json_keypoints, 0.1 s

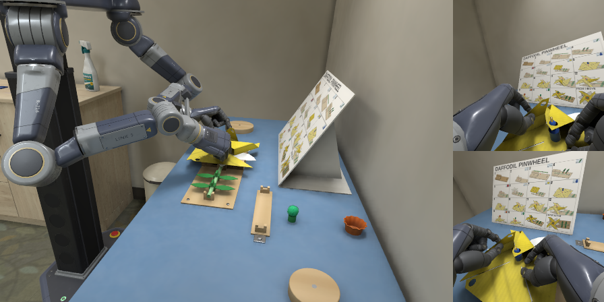R 464 -24 828, -5 67 -74, 100 9 1, 1, tips 15 35 125, 16 58 126, 7 43 74, -9 40 66, -22 39 59. L 476 58 858, 71 -2 -70, -57 -61 -56, 0, tips 16 -41 122, 17 -53 124, 6 -45 63, -10 -43 56, -22 -42 51. Base. Camera 617 -838 1182, -14 91 -39, 99 17 3
{"right": {"points": [470.5, -104.2, 916.6, 454.1, -25.0, 827.4, 474.7, -23.2, 827.6], "thumb": [15.0, 34.9, 124.5], "index": [15.8, 57.9, 125.8], "middle": [6.5, 43.5, 73.9], "ring": [-9.4, 40.0, 65.5], "little": [-21.5, 39.1, 59.0]}, "left": {"points": [390.6, 60.7, 942.2, 470.7, 52.0, 852.7, 482.0, 64.1, 863.9], "thumb": [15.9, -41.0, 122.2], "index": [16.8, -53.0, 123.7], "middle": [6.2, -45.2, 62.7], "ring": [-9.7, -42.7, 56.1], "little": [-21.9, -41.6, 50.9]}, "base": [0.0, 0.0, 0.000]}

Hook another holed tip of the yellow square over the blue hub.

{"right": {"points": [470.7, -102.8, 912.4, 454.2, -24.0, 822.8, 474.1, -22.2, 822.9], "thumb": [11.1, 37.4, 123.6], "index": [15.7, 56.9, 125.5], "middle": [6.5, 43.8, 73.6], "ring": [-9.4, 40.0, 65.6], "little": [-21.4, 39.1, 59.1]}, "left": {"points": [379.5, 57.6, 929.8, 468.0, 50.5, 848.4, 478.7, 61.0, 861.6], "thumb": [15.8, -45.9, 120.5], "index": [17.6, -47.7, 121.6], "ring": [-9.8, -42.9, 56.0], "little": [-21.4, -41.0, 51.4]}}
